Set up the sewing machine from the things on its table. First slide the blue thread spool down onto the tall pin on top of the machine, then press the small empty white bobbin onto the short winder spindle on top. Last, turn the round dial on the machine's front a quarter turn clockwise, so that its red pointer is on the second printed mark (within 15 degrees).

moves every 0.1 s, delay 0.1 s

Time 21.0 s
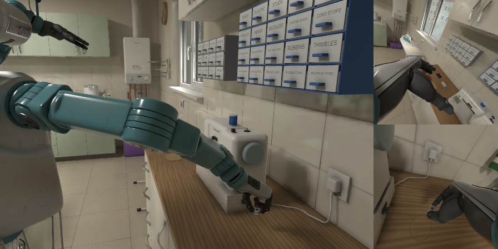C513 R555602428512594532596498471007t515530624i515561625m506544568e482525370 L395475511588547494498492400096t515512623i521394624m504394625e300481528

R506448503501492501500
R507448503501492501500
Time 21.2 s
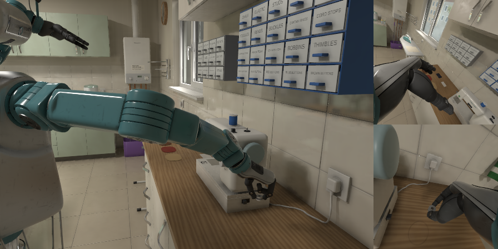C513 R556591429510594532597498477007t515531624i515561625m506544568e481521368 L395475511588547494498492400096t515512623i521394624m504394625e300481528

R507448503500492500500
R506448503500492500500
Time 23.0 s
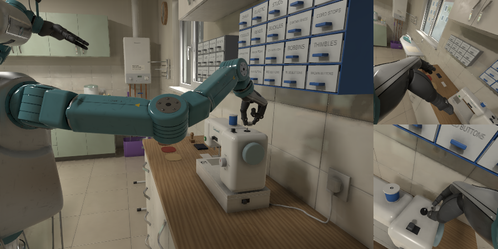C513 R556545469494594533597498524007t516531624i516562625m507544566e489528398 L395475511588547494498492400096t515512623i521394624m504394625e301482528

hold
hold
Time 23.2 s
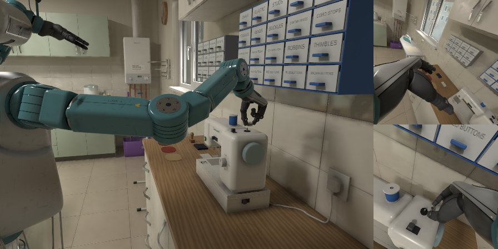C513 R556545470494594534597498524007t516531624i516562625m507544566e489528398 L395475511588547494498492400096t515512623i521394624m504394625e301482528

R498501504
R497503509
R497504510
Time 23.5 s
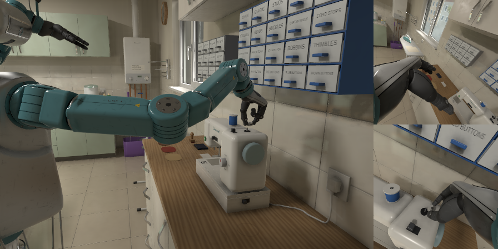C513 R556545470494594534597498524007t516531624i516562625m507544566e489529398 L395475511588547494498492400096t515512623i521394624m504394625e301482528

R498503507
R499501503
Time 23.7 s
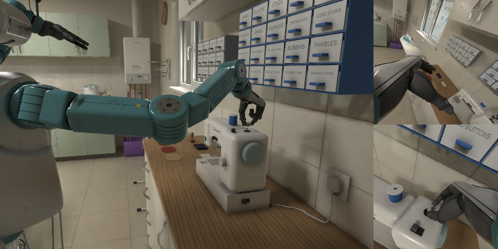C513 R555546472494594534597498524007t516531624i516562625m507544566e489529399 L395475511588547494498491400096t515512623i521394624m504394625e301482528

hold
hold
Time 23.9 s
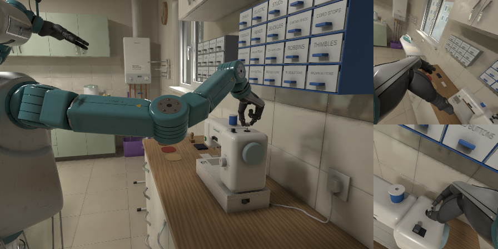C513 R555547473494594534597498524007t516531624i516562625m507544566e489529400 L395475511588547494498492400096t515512623i521394624m504394625e301482528

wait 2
R500501500
R500502500
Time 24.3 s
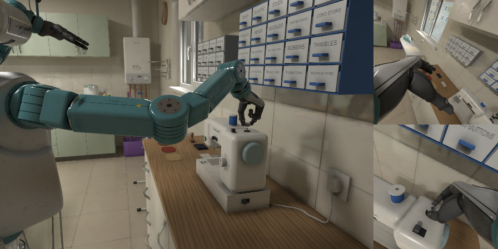C513 R555546473494594534597498524007t516531624i516562625m507544566e489529400 L395475511588547494498492400096t515512623i521394624m504394625e301482528

R500503500
R500503500
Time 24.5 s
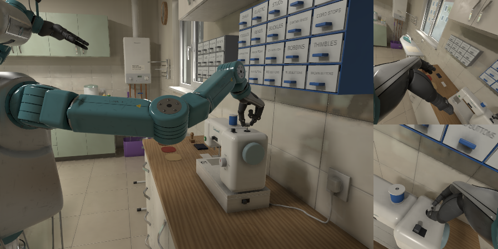C513 R555547473494594534597498524007t516531624i516562625m507544566e489529400 L395475511588547494498492400096t515512623i521394624m504394625e301482528

R500503500
R500503500
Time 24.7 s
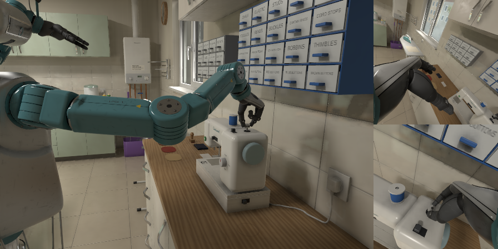C513 R555548473494594534597498524007t516531624i516562625m507544566e489530399 L395475511588547494498492400096t515512623i521394624m504394625e301482528

R500503500
R500502500
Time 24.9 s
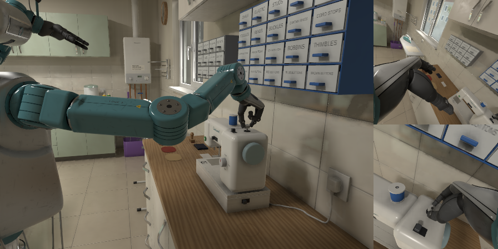C513 R555548473494594534597498524007t516531624i516562625m507544566e489530399 L395475511588547494498492400096t515512623i521394624m504394625e301482528

R500501500
hold
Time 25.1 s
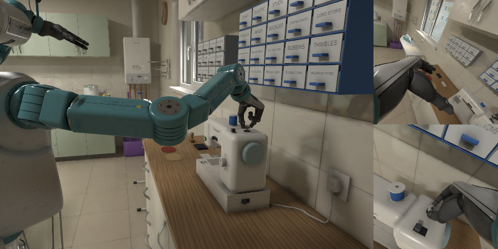C513 R555549473494594534597498524007t516531624i516562625m507544566e489530399 L395475511588547494498492400096t515512623i521394624m504394625e301482528

hold
R501502500
R501504500
